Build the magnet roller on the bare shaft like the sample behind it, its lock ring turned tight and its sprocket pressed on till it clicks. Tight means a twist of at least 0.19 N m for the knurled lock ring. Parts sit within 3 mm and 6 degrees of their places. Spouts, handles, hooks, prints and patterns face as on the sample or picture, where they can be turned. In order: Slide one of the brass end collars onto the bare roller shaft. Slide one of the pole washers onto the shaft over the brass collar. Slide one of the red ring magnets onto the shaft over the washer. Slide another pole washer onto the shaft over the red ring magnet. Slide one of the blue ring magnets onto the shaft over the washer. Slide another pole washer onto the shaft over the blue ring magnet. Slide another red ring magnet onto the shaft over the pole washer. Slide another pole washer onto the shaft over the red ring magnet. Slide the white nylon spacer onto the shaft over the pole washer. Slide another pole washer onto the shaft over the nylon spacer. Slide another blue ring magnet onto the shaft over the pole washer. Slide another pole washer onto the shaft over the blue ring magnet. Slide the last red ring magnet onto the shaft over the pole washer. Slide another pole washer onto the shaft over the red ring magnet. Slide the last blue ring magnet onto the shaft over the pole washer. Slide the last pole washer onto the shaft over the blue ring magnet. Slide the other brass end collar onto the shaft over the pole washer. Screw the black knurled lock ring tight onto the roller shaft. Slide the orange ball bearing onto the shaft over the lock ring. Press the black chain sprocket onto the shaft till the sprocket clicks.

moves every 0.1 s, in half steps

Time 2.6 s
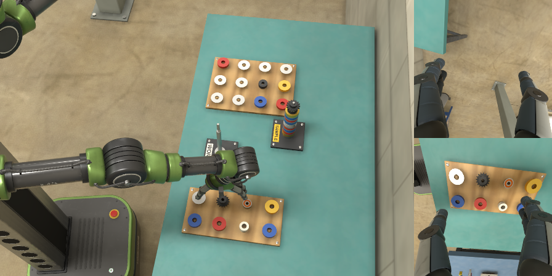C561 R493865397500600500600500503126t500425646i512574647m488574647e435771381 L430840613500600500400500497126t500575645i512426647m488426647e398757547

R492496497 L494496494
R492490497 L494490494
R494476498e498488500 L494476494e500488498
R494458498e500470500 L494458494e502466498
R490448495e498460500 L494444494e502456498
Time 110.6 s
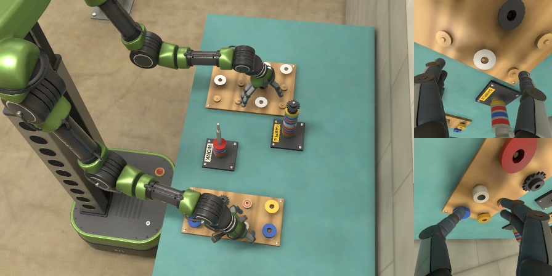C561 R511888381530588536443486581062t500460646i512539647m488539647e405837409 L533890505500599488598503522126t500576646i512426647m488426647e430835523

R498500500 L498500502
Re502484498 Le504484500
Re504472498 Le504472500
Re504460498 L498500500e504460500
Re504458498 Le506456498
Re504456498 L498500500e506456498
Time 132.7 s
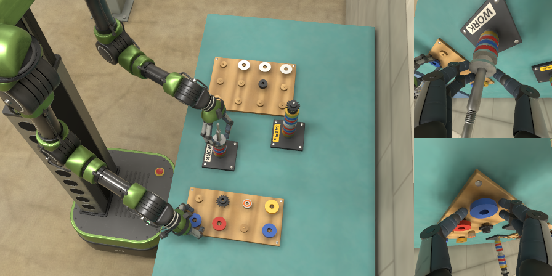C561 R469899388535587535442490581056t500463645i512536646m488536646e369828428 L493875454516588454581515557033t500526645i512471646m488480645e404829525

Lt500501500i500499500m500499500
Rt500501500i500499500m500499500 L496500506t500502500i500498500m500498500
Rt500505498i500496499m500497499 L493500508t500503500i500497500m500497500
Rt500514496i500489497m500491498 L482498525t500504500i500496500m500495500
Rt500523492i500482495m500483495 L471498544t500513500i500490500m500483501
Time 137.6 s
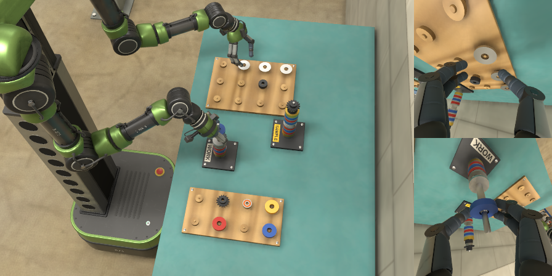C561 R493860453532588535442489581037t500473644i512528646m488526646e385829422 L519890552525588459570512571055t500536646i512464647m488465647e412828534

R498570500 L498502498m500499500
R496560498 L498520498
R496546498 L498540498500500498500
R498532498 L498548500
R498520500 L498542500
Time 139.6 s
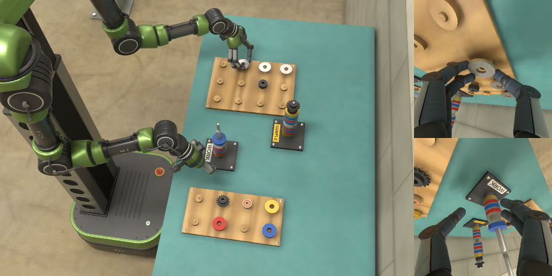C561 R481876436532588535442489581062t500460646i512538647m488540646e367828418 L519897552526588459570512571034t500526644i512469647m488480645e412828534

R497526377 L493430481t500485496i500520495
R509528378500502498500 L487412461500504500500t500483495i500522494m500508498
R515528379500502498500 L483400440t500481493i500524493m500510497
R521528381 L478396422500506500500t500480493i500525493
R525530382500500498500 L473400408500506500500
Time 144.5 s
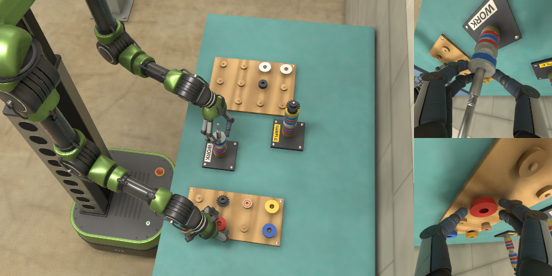C561 R490898385534587535443489581056t500463645i512536647m488536647e386829418 L494871453516587453580517557032t500524644i512469646m488481645e405829525

R498502502
hold
hold
hold
Rt500504501i500496500m500496500 L498500504t500486497i500519495m500507498
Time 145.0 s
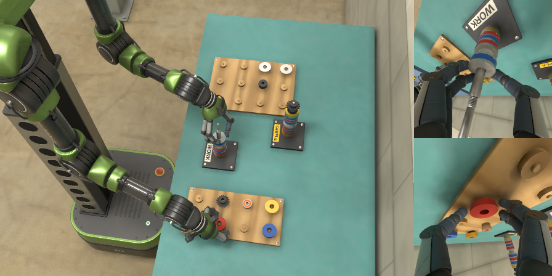C561 R491899384535587535442490581056t500463645i512536647m488536647e386829418 L494871453516587453580516557032t500525644i512470646m488481645e405829525

Rt500512500i500488500m500488500 Lt500495499i500507499m500502499
Rt500512500m500488500 L496500506t500501500i500499500m500499500
Rt500502500i500498500m500498500 L493500510t500502500i500498500m500498500
Rt500507497i500494498m500495498 L482500523t500503500i500497500m500497500
Rt500516494i500487496m500489496 L473500544t500504500i500496500m500496500
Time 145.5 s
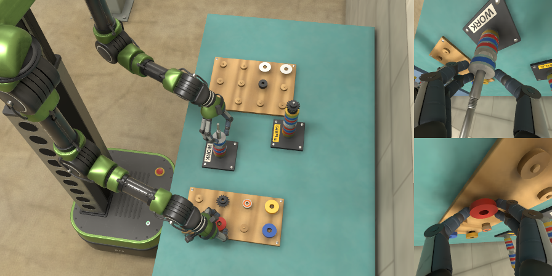C561 R490899384535587535443490581040t500471645i512529646m488527646e386829418 L492871455516587453580516557040t500529645i512467646m488475646e403829526

Rt500522492i500482495m500483495 L472502574t500513500i500490500m500484500
R498496502 L480506603t500512500i500493500m500484500
R498484502t500521493i500480494m500483495 L499512618t500509500i500497500m500484500
R500468504t500520494 L519516622500498498500m500494500
R499450508 L537518619502496498500m500500501
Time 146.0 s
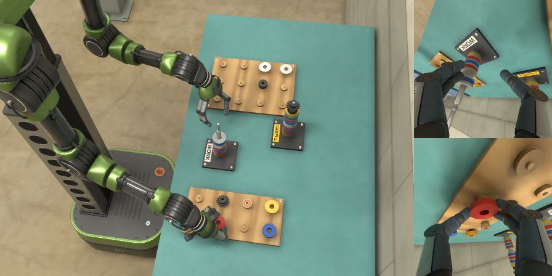C561 R490896385535587535443490581037t500473644i512528646m488526646e385829418 L491874478516587453580516557064t500540645i512461646m488458646e392829533

R501432514 L549518616
R500412528 L557520613502496498500
R501396542 L564520611502496498500
R501388562 L566520609502496498500m500501500
R502388574 L568520608502496498500
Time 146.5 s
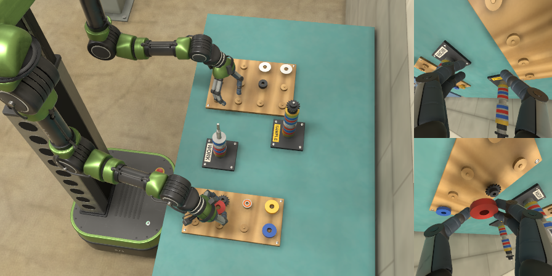C561 R491876393535587535443490581037t500473644i512528646m488526646e381829420 L505878502518587454579516559063t500540645i512461647m488460647e394829530

R501396586 L570522606502496498500
R501402594 L572522604502496498500
R502410600 L574522602502496496500
R502414604 L574522602502496496500
R501422610 L574522600502496498500
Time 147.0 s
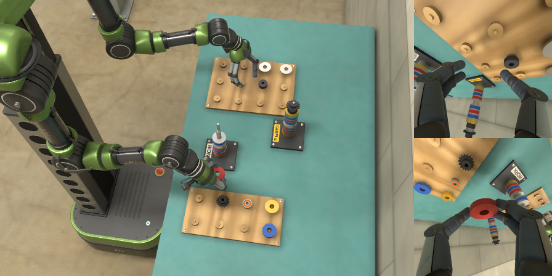C561 R491857412535587535443490581037t500473644i512528646m488526646e379829420 L519883523520587455578514561063t500540645i512461647m488461647e409829530

R503428615 L576522600502496498500
R503438621 L577522598502496498500
R503446623 L573522594504496498500
R503458621 L564520581504496498500
R503470615 L551516564502496498500
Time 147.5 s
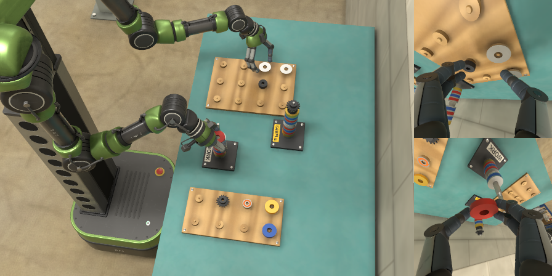C561 R492844438535587535443490581037t500473644i512528646m488526646e385829421 L536888543521587456576513563063t500540645i512461647m488461647e427825536

R500484598 L529508540
R498494576 L513502519
R496500546
hold
hold
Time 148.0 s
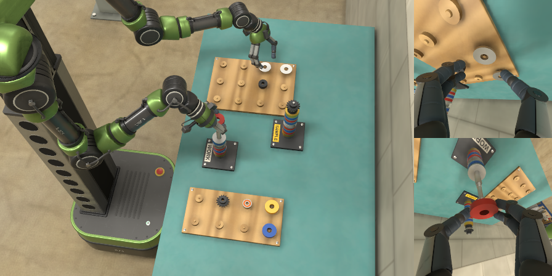C561 R493843454535587535443490581037t500473644i512528646m488526646e389829423 L540890549522587457576512564063t500540645i512461647m488461647e432823538

hold
hold
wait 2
L498496498
R496498496 L496496496
hold
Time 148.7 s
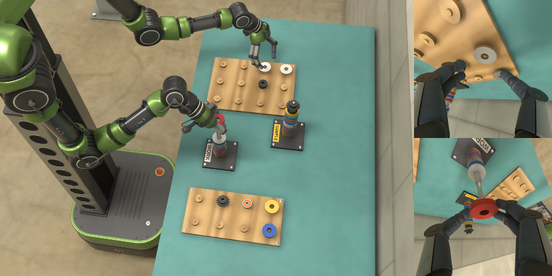C561 R493843453535587535443490581037t500473644i512528646m488526646e389829423 L540890549522588457576512564063t500540645i512461647m488461647e432823538

hold
hold
hold
R498512500500500504500 Lt500497501i500502500m500502500
R500526500500500506500 Lt500490499i500508499m500508499
R500538500 Lt500496500i500503500m500503500
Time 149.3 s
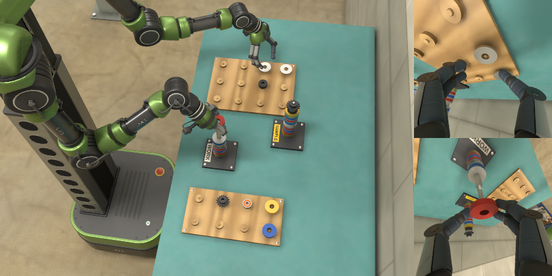C561 R493845453533588535443489581037t500473644i512528646m488526646e389829423 L540890548522588457576512564058t500537645i512463646m488463647e432823538

R498544500 Lt500487498i500510499m500510499
R496550498 Lt500503501i500498501m500499501
R496554498 Lm500498500
R496558498
R496558498 Li500498500
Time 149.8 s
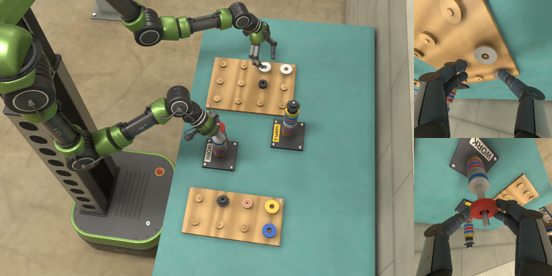C561 R493857453532588535443488581037t500473644i512528646m488526646e386829422 L540890548522588457576512564055t500536646i512464647m488465647e432823538

R498558498
R498556500500500500500i500479493 L498502498
R498548500 L500520498
R496538500 L498540500
R496526498 L498548500
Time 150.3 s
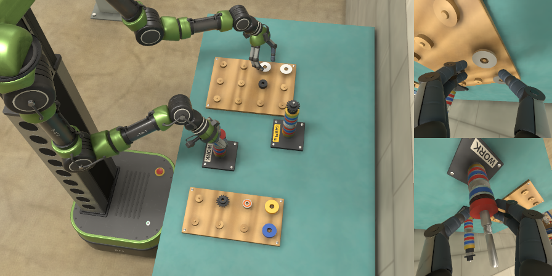C561 R493868453532588535443488581037t500473644i512528646m488526646e383829421 L540894548522587457576512564056t500537646i512464647m488464647e433823538

R496518498 L498542500
R498510498 L498526500
hold
R498502498
hold
hold
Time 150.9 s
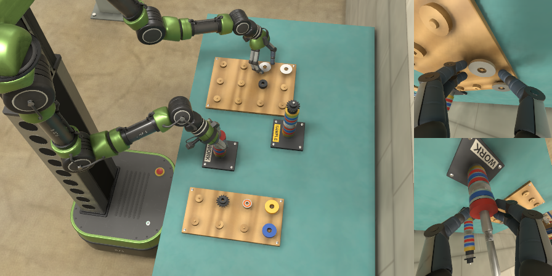C561 R493870453532588535443488581037t500473644i512528646m488526646e383829421 L540898549523587457576512564055t500536646i512464647m488464647e435822539

Rt500510498i500490498m500492498 Lt500492500i500509500m500508500
R496502498t500499500i500499500m500499500 Lt500488500i500512500m500512500
Rt500499500i500501500m500501500 Li500512500m500512500
R492502493t500498500i500502500m500503500 Lt500495499i500504499m500504499
R475502484t500497500i500503500m500504500 Lt500488496i500511497m500506498
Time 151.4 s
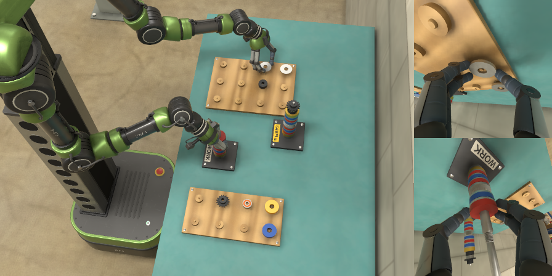C561 R492870453532588535443488581042t500470644i512530646m488528646e383829421 L540899549523588457576512564040t500529646i512470647m488475646e435822539

R456500469t500492500i500508500m500510500 Lt500480492i500518494m500511496
R440502443t500489501i500509501m500512500 Lt500479492i500520494m500512496
R436506419t500492501i500507501m500511500 L496494498t500484496i500520495m500509498
R460514397t500496501m500505500 L496484498t500488497m500507498
R491520385i500501500m500500501 L496470496
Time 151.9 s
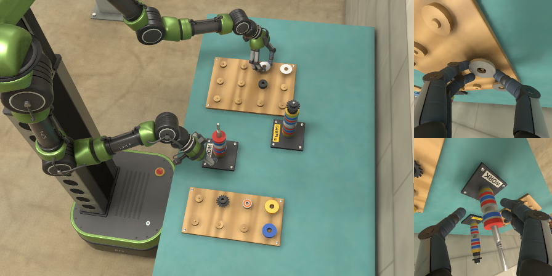C561 R482871440532588535443488581063t500460645i512539647m488541646e370829418 L540898548522587457576512564034t500525644i512470647m488479645e434822539

R525524384m500498500 L495454492t500487497i500519495
R547526385 L493438483
R563526391498500498500 L484420469500502500500
R572526395 L476406452
R576526400 L463402433500504500500t500485496i500520495m500507498
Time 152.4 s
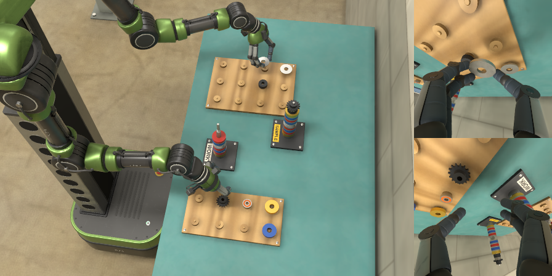C561 R494878414532588536442488581062t500460645i512539647m488539646e378829421 L537882542522588457576512564034t500526644i512470647m488479645e428825536

R580526404500500498500 L458404421t500483495i500522494m500509498
R584526406 L453410412t500481494i500523493m500511497
R587526408 L451418406500504500500t500480493i500524492m500512496
R589526411498502498500 L449426402
R589526413 L448430400498504502500t500479493i500526492m500512496
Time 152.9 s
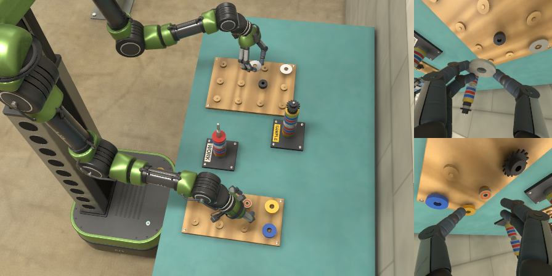C561 R514884394533587536442488581062t500460645i512539647m488539646e400827414 L527864523522588457577511562033t500525644i512470647m488480645e417828531

R589526415 L448434398498504502500
R586524420 L446438397
R576522430498500498500 L444444393
R560518445 L444448393498504500500
R537510467 L442452391
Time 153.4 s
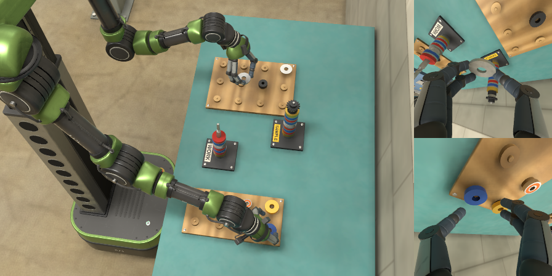C561 R531890378533587536442489581062t500460645i512539647m488539646e422818404 L516851499520588457579512561032t500525644i512470647m488480645e410829527

R515502485500502498500 L442456391500504500500
L440460389500504500500
L440464389
L441470387498504502500
L441476387
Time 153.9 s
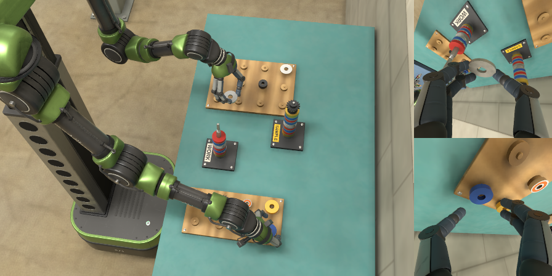C561 R532890377534587536443489581062t500460645i512539647m488539646e425816402 L505844477520588457580511559032t500525644i512470647m488480645e408829525

L442484391498504500500
L448488398
L455494414
L463498435
R498498502 L477500462500502502500t500480493m500512495
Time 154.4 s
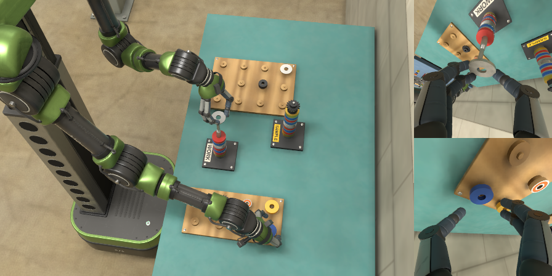C561 R532890377534587536443489581062t500460645i512539647m488539646e425816402 L494842455519588456581512558032t500525644i512470647m488480645e409828521

hold
hold
hold
L498498502
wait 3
R500498504 L498500504
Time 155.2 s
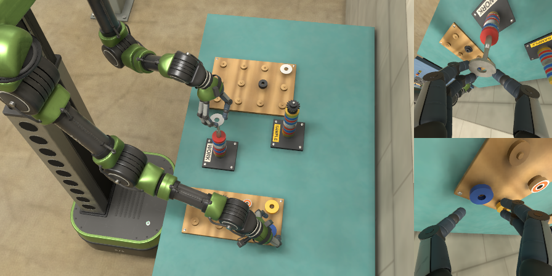C561 R532890377534587536443489581062t500460645i512539647m488539646e425816402 L493842454518588456581512557032t500525644i512470647m488481645e410828520

hold
hold
hold
Rt500503500i500497500m500497500 L500512500498500502500
Rt500506500i500495500m500495500 L502528498496500504500
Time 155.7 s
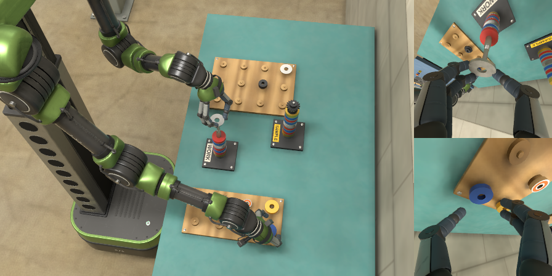C561 R532890377534587536443489581061t500460645i512539647m488539646e425816403 L493843454518588455581513557032t500525644i512470647m488481645e410828520

Rt500503500i500497500m500497500 L502542498
Rt500508499i500494499m500494499 L502548500498500504500
Rt500499500i500501500m500501500 L500556502
Ri500501500m500501500 L498560502
L496564502498500498500
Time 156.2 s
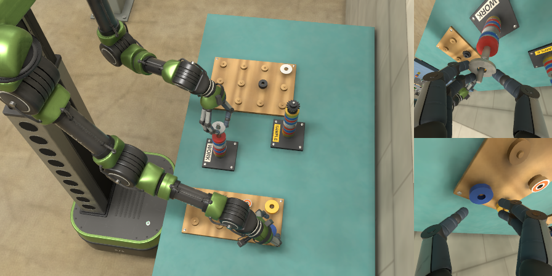C561 R532890377534587536443489581053t500465645i512535647m488535646e425816403 L494854453516587454581516557032t500525644i512470647m488481645e407829522

R498500502 L498562502
R498520502 L498556502t500481494m500513495
R498540502 L498544502
R498548502 L498532502
R498540502 L498522502
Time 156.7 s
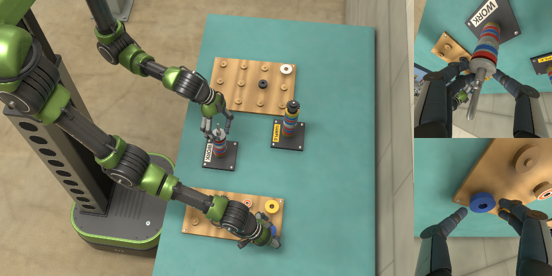C561 R532895377534587536443489581055t500463645i512536647m488536646e427815402 L493865453516587453581515557032t500525644i512470647m488481645e405829524

R498524502
hold
hold
L498500502
hold
Rt500504500i500496500m500496500 Lt500485496i500520494m500509496
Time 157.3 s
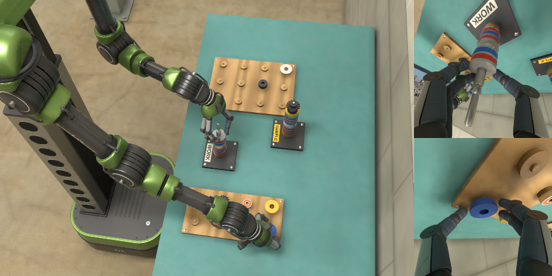C561 R532898377535587536443490581055t500463645i512536647m488536646e429814401 L493867453517587453581515557032t500525644i512471647m488481645e405829525

Rt500512500i500488500m500488500 L498500502t500495499i500507499m500503499
Ri500488500 L498500504t500501500i500499500m500499500
Rt500502500i500498500m500499500 L496500504t500502500i500498500m500498500
Rt500507498i500494498m500496499 L493500508t500503500i500497500m500496500
Rt500516494i500487496m500490497 L482500523t500504500i500496500m500495500
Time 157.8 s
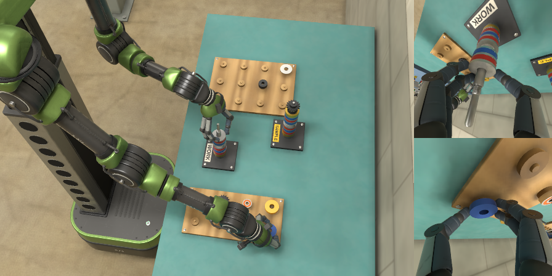C561 R532899377535587536443489581042t500470645i512529647m488528646e429814401 L493867454517587453581515557037t500528645i512468647m488479645e404829525

Rt500522492i500482494m500484495 L471500544t500513500i500490500m500484501
L464502573t500513500i500493499m500483501
R498494502t500521493i500479494m500483495 L466506600500498500500i500496500m500484501
R498482502 L489512615500494500500t500503500m500493500
R498468502 L515516621500490500500m500498500
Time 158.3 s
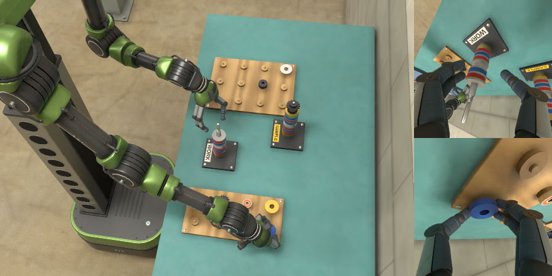C561 R532899378534587536443489581037t500473644i512528646m488526646e429814401 L488868467517587453580515557063t500541645i512461647m488461647e393829533

R498450504 L543520618500488498500
R495436508 L559522613502486498500
R493412515 L572524606502484498500
R486396525 L578524600502484498500
R479384538 L585524597502484498500
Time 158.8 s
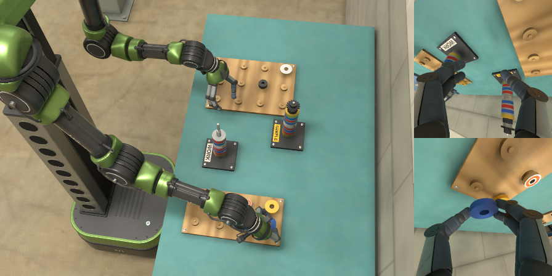C561 R531883380535587536443489581037t500473644i512528646m488526646e422818405 L501873494522587456574515566063t500540645i512461647m488460646e392829531

R472384552500498500500 L587524595502484498500
R465390565 L591524591502484498500
R460398575 L593524588502484500500
R455408585 L596524586502484500500
R453416591 L596524584502484498500
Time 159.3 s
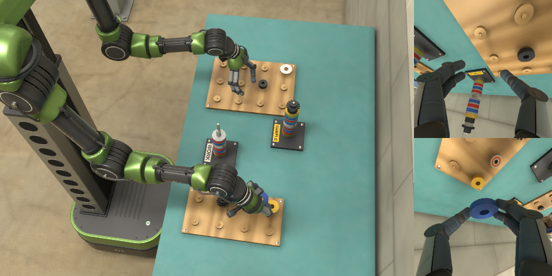C561 R524860393535587535442490581037t500473644i512528646m488526646e412823411 L521879514527587459566515574063t500540645i512461647m488460646e408829529

R448426598 L596526584502484498500
R446436602 L598524582502484498500
R444444606 L598524580502484498500
R441452610 L598524578504484498500
R441460612 L596524576504484498500
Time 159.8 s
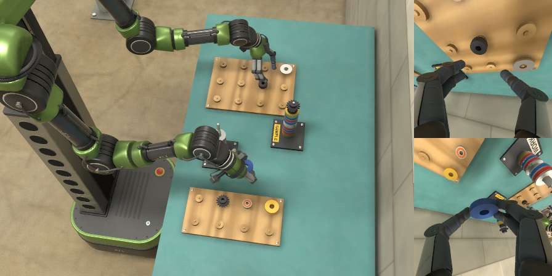C561 R512846415535587535442490581037t500473644i512528646m488526646e402827418 L543885532532587463557513581063t500540645i512461647m488460646e429824531

R439468614 L595522574502486498500
R439476616 L583518565502488498500
R439484616 L566514551502488500500
R441492610 L540508531
R444498602
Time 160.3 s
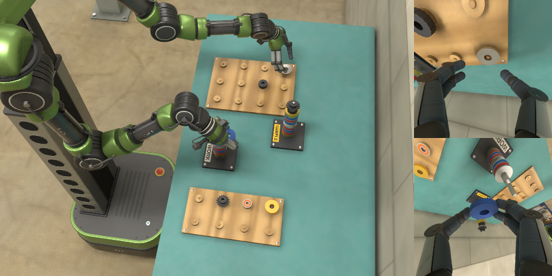C561 R500841440535587535442490581037t500473644i512528646m488526646e393828422 L560890545535588467549513586063t500540645i512461647m488460646e449815536

R451502584
R461504565
R475504538 L498498498500500498500
L498498498
hold
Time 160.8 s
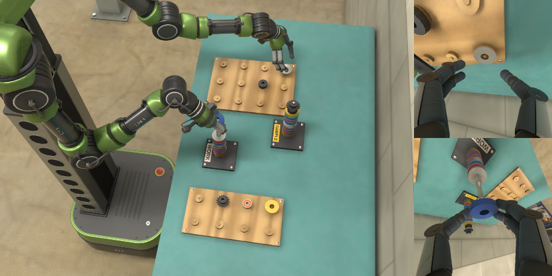C561 R492842454534587536442490581037t500473644i512528646m488526646e389829423 L561890545536588467549512586063t500540645i512461647m488460646e450814536

hold
hold
hold
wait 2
R498498496 L498496498
hold
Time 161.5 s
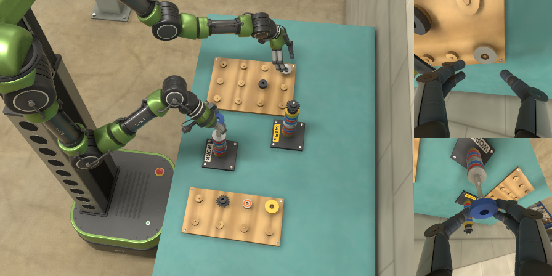C561 R492842453534587536442489581037t500473644i512528646m488526646e389829423 L561890545536588467549512586063t500540645i512461647m488460646e450814536

Rt500520494
hold
hold
R498514500500500502500 Lt500498500i500502499m500502500
R498530500502500506500 Lt500490499i500508498m500508499
R498542500 Lt500497500i500502499m500502500
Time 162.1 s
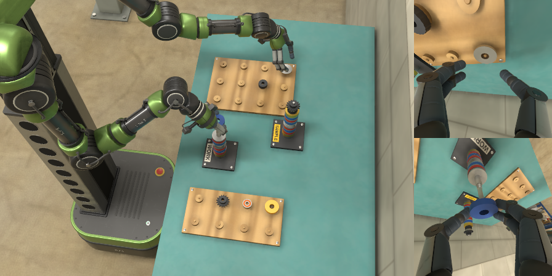C561 R493844453533587536442489581037t500473644i512528646m488525646e389829423 L561890545536588467549512586058t500538645i512463646m488462646e450814536

R498548500 Lt500488498i500509499m500509499
R498552498 Lt500503501i500499501m500499501
R496558498 Lt500503501
R496560498
R496558500 L496502498
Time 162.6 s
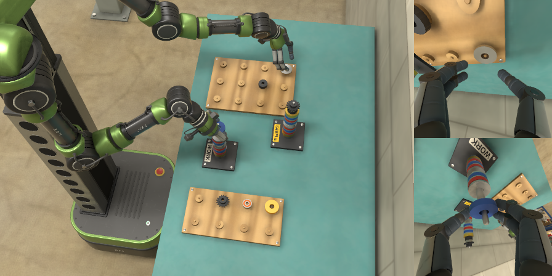C561 R493856453532588536442487581037t500473644i512528646m488525646e385829422 L561890545536588467549512586054t500536645i512465647m488465647e450814536

R498550500 L498522498i500499500
R498542500 L498542498
R496530498 L498546500
R496520498 L498538500
R496510498 L496522500
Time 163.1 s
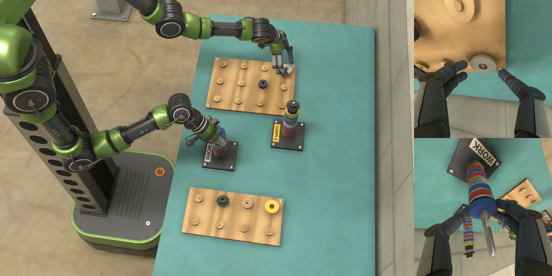C561 R493865453532588536442487581037t500473644i512528646m488525646e383829421 L561896545536588467549512586055t500537645i512464647m488464647e453812537

hold
L496500498500500500500
hold
L498500498
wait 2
Rt500515496i500485496m500488497 Lt500496500i500504500m500505500
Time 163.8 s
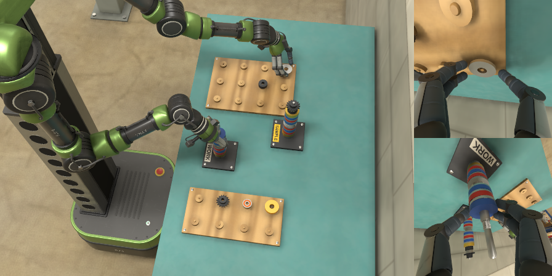C561 R493865453532587536442488581037t500473644i512528646m488525646e383829421 L561898545536588468549512586055t500537645i512464647m488464647e454811537

R496502498t500505499i500495499m500496499 Lt500488500i500512500m500512500
R494502498t500499500i500501500m500501500 Li500512500m500512500
R490502493t500498500i500502500m500502500 Lt500497499i500503499m500503499
R475500484t500497500i500503500m500503500 Lt500490497i500508498m500507498
R456500469t500497500i500504500m500504500 Lt500482494i500515496m500512496
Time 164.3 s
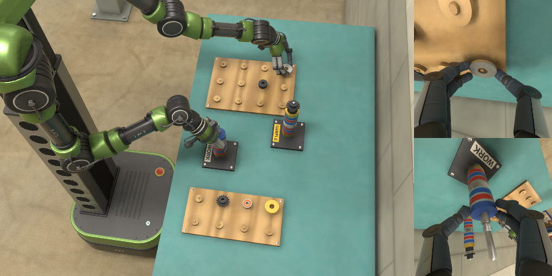C561 R491866452532588536442487581044t500469644i512530646m488530646e382829421 L561899545536588467549512586037t500527644i512471646m488476646e454811537

R440504443t500490500i500509500m500510500 Lt500477492i500519495m500516495
R438510421t500492501m500511500 L496494500t500483494i500519495m500510497
R467522403m500508500 L496482498t500486496i500518495m500507498
R508530394498500498500m500503500 L496468496t500487497i500519495
R550538398t500499500 L493448491
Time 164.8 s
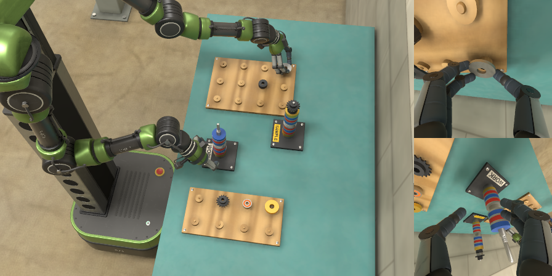C561 R484870434532587536442488581061t500460645i512538646m488539646e370829419 L560896545536588467549512586033t500525644i512471647m488480645e453812537

R574540405 L487432483500502500500
R589538415 L473416466500506500500t500484495i500520495m500508498
R594536421500502498500 L460402449500512500500t500481494i500522494m500510497
R598536425 L447400432500514500500t500479493i500523493m500512496
R600536430498502498500 L438402421500514500500
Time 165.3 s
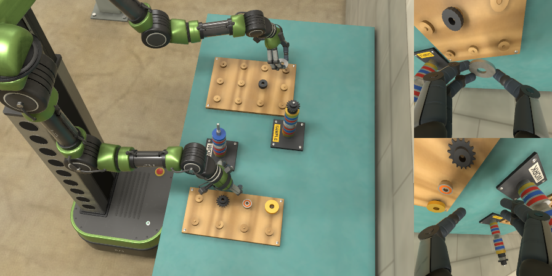C561 R503878417532587537442488581062t500460645i512538646m488539646e388829420 L555879537534588466553512584033t500525644i512471647m488480645e440820533

R603536434 L433412413500514500500i500524493
R605534436498500498500 L431420408498516500500
R605534440 L429428404498516500500
R601532442498500496500 L427432404498516502500
R588528451 L423436402500514502500
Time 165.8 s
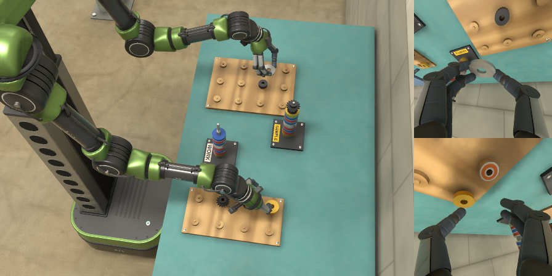C561 R528887402533587536442489581062t500460645i512538646m488539646e413824414 L539860515530588462563512577032t500525644i512471647m488480645e427825528

R571522459 L422440400500514500500
R544512477 L420446397500514500500
R519504489 L420450395498516500500
L420454395498516502500
L420456395498514502500
